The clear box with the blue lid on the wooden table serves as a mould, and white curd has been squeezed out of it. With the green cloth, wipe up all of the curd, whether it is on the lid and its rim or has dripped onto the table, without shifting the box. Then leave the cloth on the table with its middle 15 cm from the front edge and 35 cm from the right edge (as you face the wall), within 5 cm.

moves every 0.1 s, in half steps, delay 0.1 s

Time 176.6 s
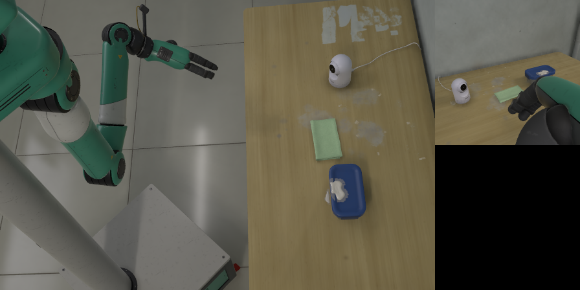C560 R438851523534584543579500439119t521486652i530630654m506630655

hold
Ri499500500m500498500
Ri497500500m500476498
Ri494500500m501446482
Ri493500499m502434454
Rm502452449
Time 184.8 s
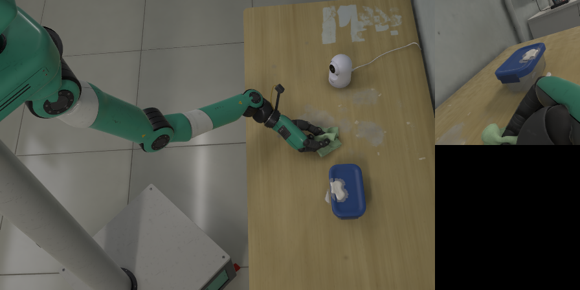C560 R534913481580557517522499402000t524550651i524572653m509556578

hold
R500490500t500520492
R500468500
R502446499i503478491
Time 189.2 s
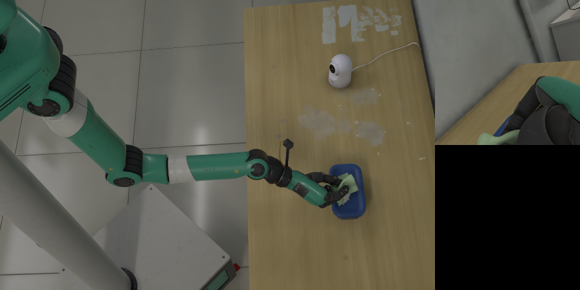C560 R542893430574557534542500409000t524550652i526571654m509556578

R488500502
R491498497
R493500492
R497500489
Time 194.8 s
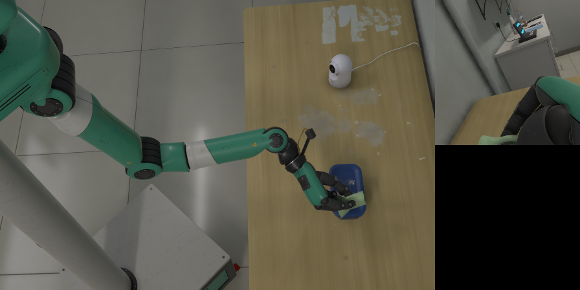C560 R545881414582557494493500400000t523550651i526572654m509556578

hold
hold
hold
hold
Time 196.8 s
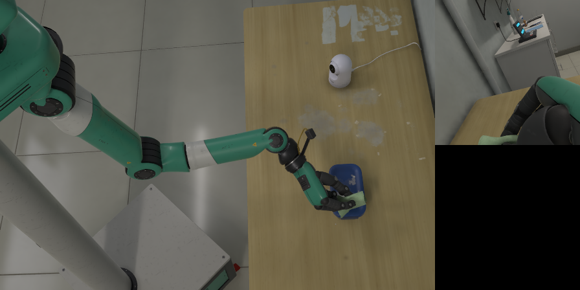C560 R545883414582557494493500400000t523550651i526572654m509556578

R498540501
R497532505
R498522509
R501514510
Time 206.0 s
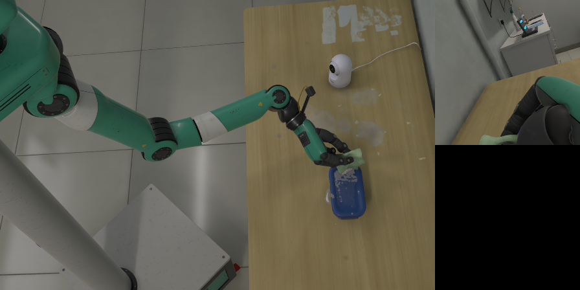C560 R548881448582557494493500400000t523550651i526572654m509556578

hold
R501500504
R502500520
R502504535
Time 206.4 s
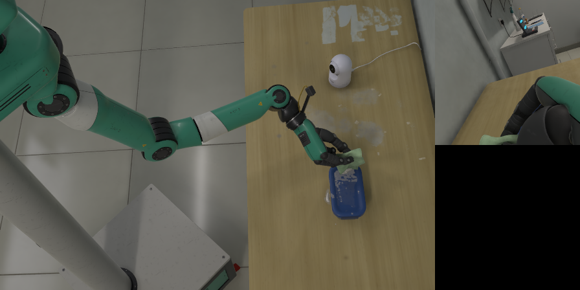C560 R548881450582557494493500400000t523550651i526572654m509556578

R501520518
R502536493
R501536481
R501526481
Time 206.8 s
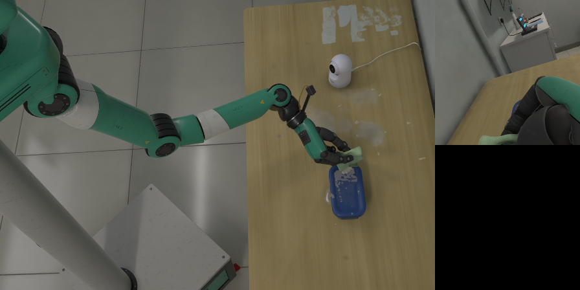C560 R548888450582557494493500400000t523550651i526572654m509556578

R500518485
R501512489
R499508490
R499508490
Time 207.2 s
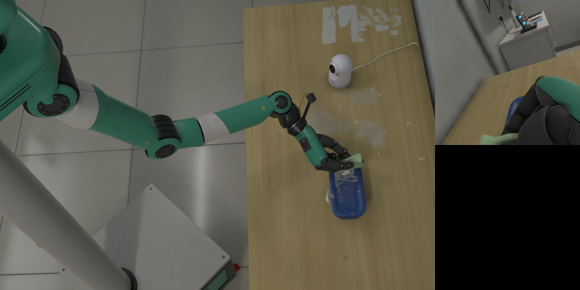C560 R548891448582557494493500400000t523550651i526572654m509556578

R501508489
R501508489
R501506489
R500506492
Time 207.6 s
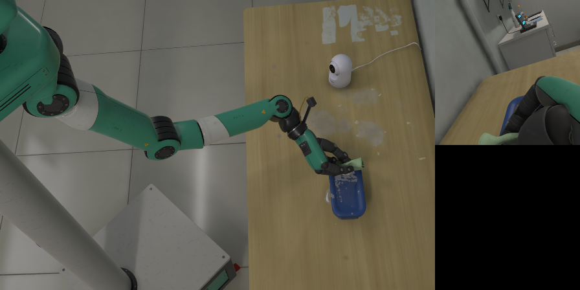C560 R548892446582557494493500400000t523550651i526572654m509556578

R500504492
R500504492
R502502491
R502500491
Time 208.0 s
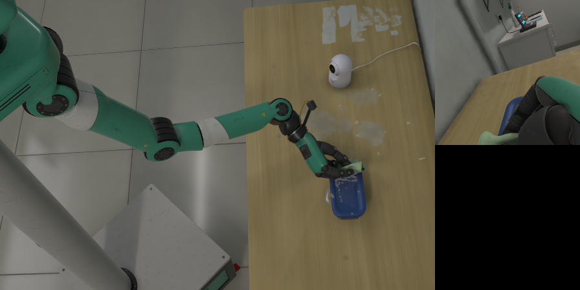C560 R548893444582557494493500400000t523550651i526572654m509556578

R502498491
R500498492
R500500492
R502500491
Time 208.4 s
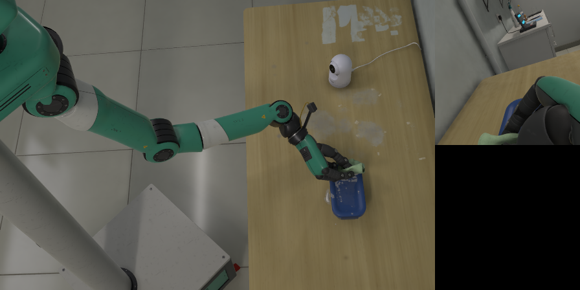C560 R549893442582557494493500400000t523550651i526572654m509556578

R502500491
R499500490
R499500490
R500500492
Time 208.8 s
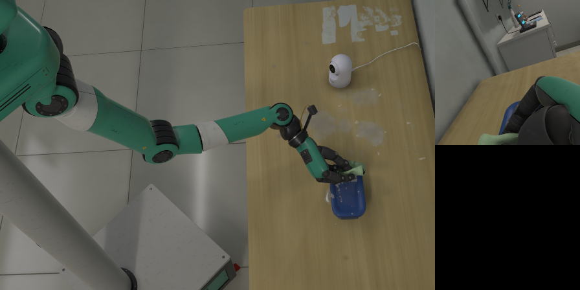C560 R549893440582557494493500400000t523550651i526572654m509556578

R500500492
R501500489
R501500489
R501500489
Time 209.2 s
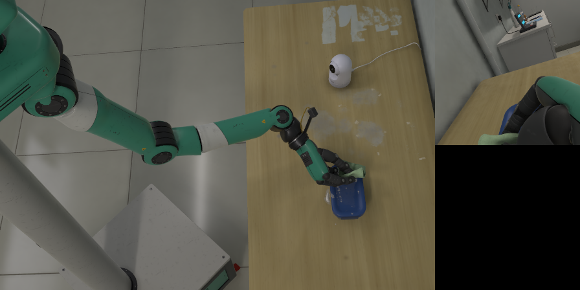C560 R549893438582557494493500400000t523550651i526572654m509556578

R501498489
R501498489
R499500490
R499500490
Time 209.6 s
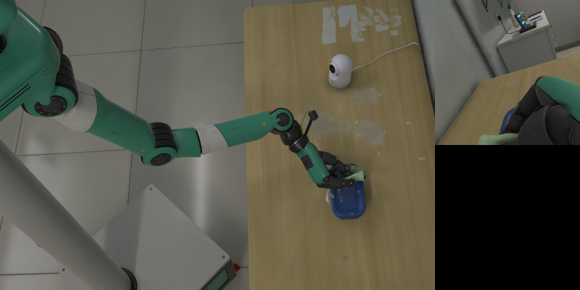C560 R549893435582557494493500400000t523550651i526572654m509556578

R500498487
R500498487
R500500487
R501500489
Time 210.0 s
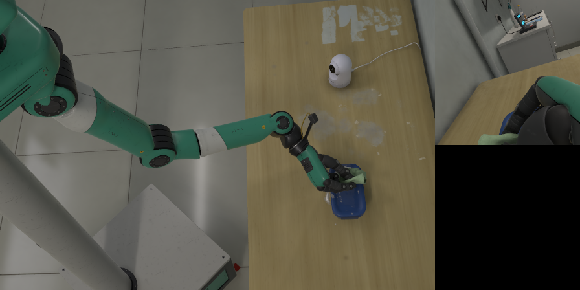C560 R549893433582557494493500400000t523550651i526572654m509556578

R501500489
R501500489
R501500489
R500498487
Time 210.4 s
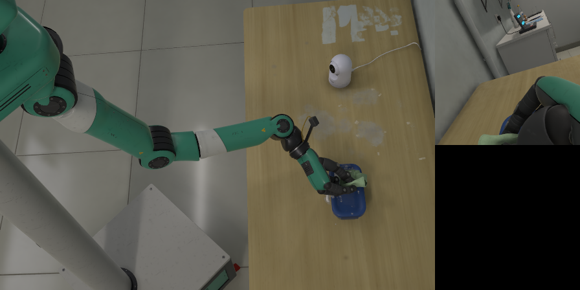C560 R549893430582557494493500400000t523550651i526572654m509556578

R500498487
R500500487
R499500490
R499500490
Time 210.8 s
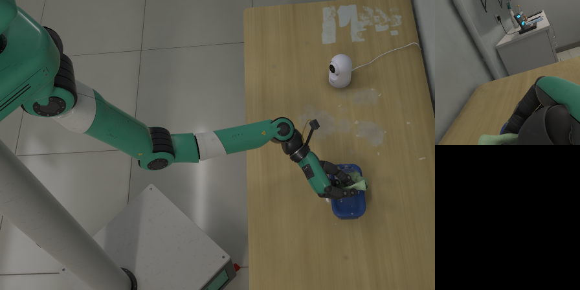C560 R549893427582557494493500400000t523550651i526572654m509556578

R501500489
R500500487
R500500487
R500500487
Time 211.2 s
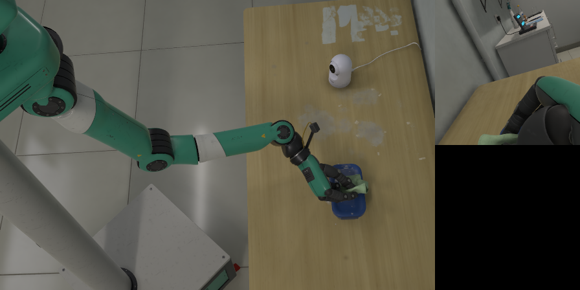C560 R549893425582557494493500400000t523550651i526572654m509556578

R501500489
R499498490
R500486492
R501474496
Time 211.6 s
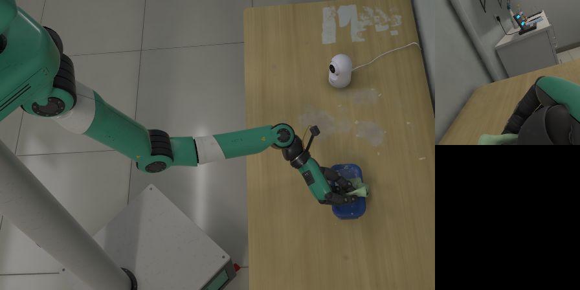C560 R549892423582557494493500400000t523550651i526572654m509556578

R500458500
R499448502
R491448492
R485458477
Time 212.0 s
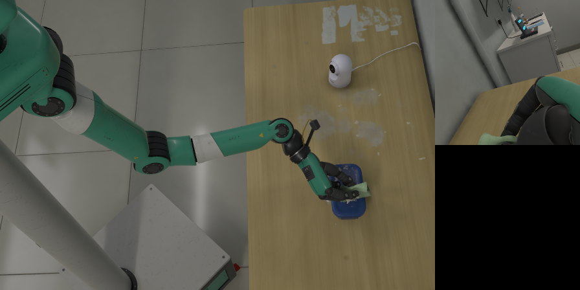C560 R548881421582557494493500400000t523550651i526572654m509556578

R478476463
R477494459
R486502473
hold
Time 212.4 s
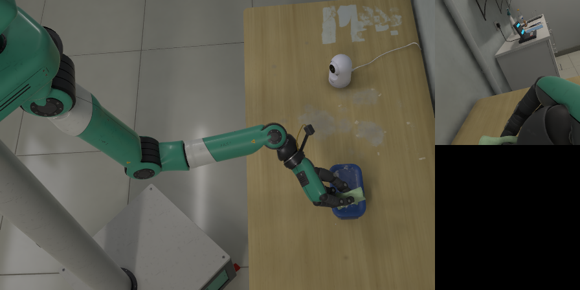C560 R544879415582557495493500400000t523550651i526572654m509556578

R500500500
hold
hold
hold
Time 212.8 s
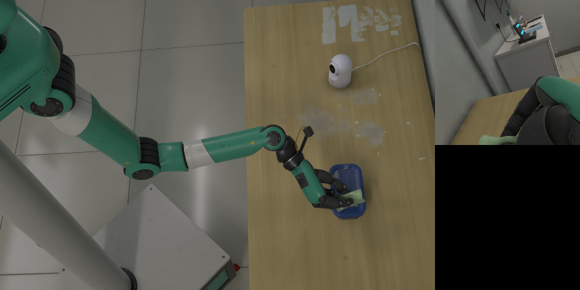C560 R544879415582557494493500400000t523550651i526572654m509556578

hold
hold
hold
hold
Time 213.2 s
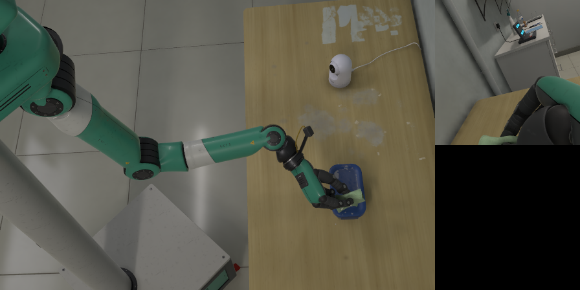C560 R544879415582557494493500400000t523550651i526572654m509556578

hold
hold
hold
hold
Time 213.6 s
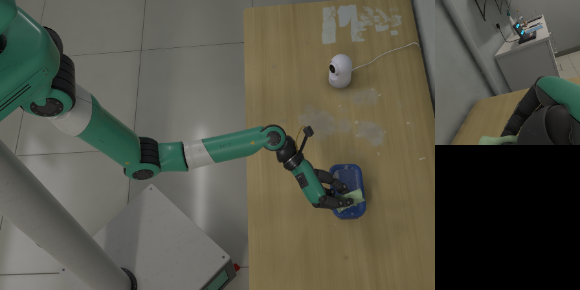C560 R544879415582557494493500400000t523550651i526572654m509556578

hold
hold
hold
hold
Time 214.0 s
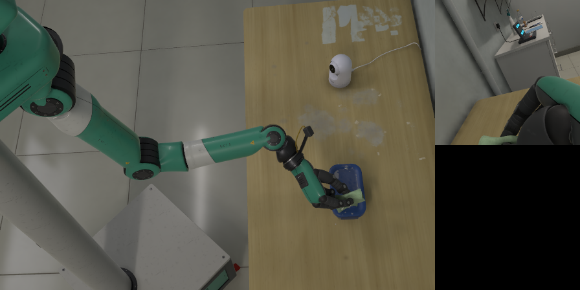C560 R544879415582557494493500400000t523550651i526572654m509556578

hold
hold
hold
hold
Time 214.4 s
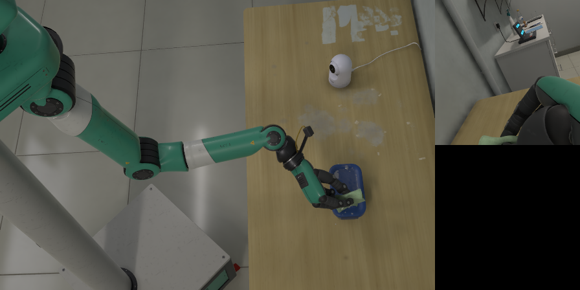C560 R544879415582557494493500400000t523550651i526572654m509556578

hold
hold
hold
hold
